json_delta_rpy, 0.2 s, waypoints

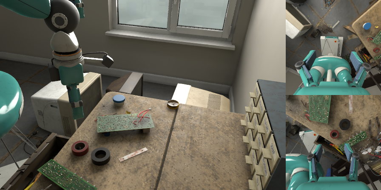R 354 -439 155, 0 0 -100, -12 -99 0, 65. L 491 -24 289, 0 0 -100, 0 -100 0, 96. Camera 258 -957 512, 42 73 -54, 87 -49 2

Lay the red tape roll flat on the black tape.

{"right": {"position": {"x": -4.5, "y": -3.6, "z": -47.2}, "rotation": {"roll": -0.4, "pitch": -0.2, "yaw": -4.5}}, "left": {"position": {"x": 0.0, "y": 0.1, "z": 0.0}}}
